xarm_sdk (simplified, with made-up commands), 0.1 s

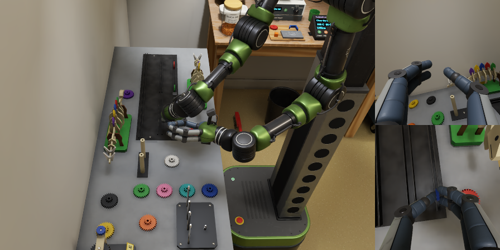R 508 45 911, -9 -47 -88, -100 4 8, 0, tips 0 -8 145, 12 8 147, -12 8 146. L 526 281 1127, 99 -5 12, -1 -94 -34, 22, tips 0 20 145, 12 -19 147, -12 -19 147. Base. Camera 546 1059 1945, -6 -69 -72, -100 4 5
right.set_servo_cartesian([508.2, 45.0, 911.2, 175.0, -28.0, -89.9])
right.set_gripper_position(0)
right.move_thumb(0.0, -8.4, 144.5)
right.move_index(11.5, 7.7, 146.5)
right.move_middle(-11.5, 7.9, 146.4)
left.set_servo_cartesian([525.7, 280.9, 1127.2, -70.3, -69.0, -111.4])
left.set_gripper_position(148)
left.move_thumb(0.0, 20.2, 145.2)
left.move_index(11.5, -18.6, 147.0)
left.move_middle(-11.5, -19.2, 146.6)
base.move(0.0, 0.0, 0.0)

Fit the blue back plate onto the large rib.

right.set_servo_cartesian([501.1, 31.0, 940.9, 175.3, -28.3, -90.1])
right.move_thumb(0.0, 8.2, 135.7)
right.move_index(11.5, -7.1, 139.7)
right.move_middle(-11.5, -6.9, 139.6)
left.set_servo_cartesian([525.6, 280.7, 1127.4, -70.4, -68.9, -111.4])
left.set_gripper_position(147)
left.move_thumb(0.0, 20.3, 145.2)
left.move_index(11.5, -18.5, 147.1)
left.move_middle(-11.5, -19.3, 146.5)
base.move(0.0, -0.2, 0.0)
